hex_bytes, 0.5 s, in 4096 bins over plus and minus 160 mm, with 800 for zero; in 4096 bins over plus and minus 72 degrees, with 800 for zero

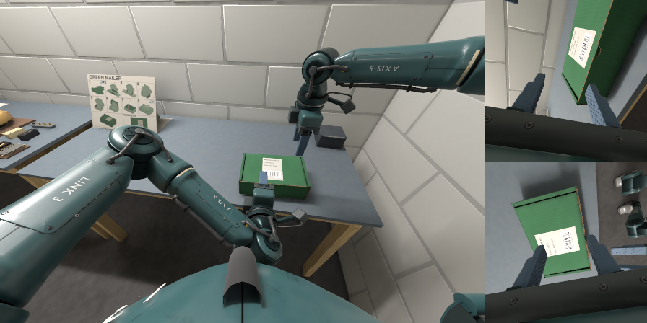R 168 288 396, 1 100 3, -12 3 -99, 60. L 59 374 310, 12 26 96, -4 96 -26, 60. Base. Head 0 42. Camera 511, 0 67 74, 100 0 0

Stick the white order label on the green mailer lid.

done
